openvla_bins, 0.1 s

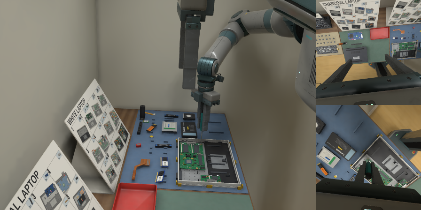R 185 90 1445, -3 92 39, 52 34 -78, 19. L 61 -70 746, -3 92 39, 0 -39 92, 128. Base. Camera 736, 3 -92 -39

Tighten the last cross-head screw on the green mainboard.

128 128 128 129 89 111 1 128 128 128 128 128 128 255 128 128 128
